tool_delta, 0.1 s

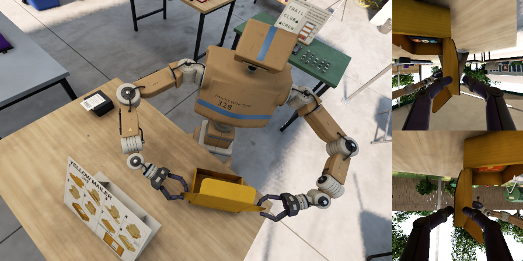R 58 770 169, 85 31 -43, 45 0 89, 17, tips 0 -16 146, 0 17 147. L 396 768 114, -94 31 -15, 15 0 -99, 19, tips 0 18 146, 0 -18 147. Base. Camera 952, 12 84 53, 99 -15 0

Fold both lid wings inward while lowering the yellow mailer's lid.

R498502505503500500491t500505500i500495500 L498498505497500499491t500495500i500506500 B500500500
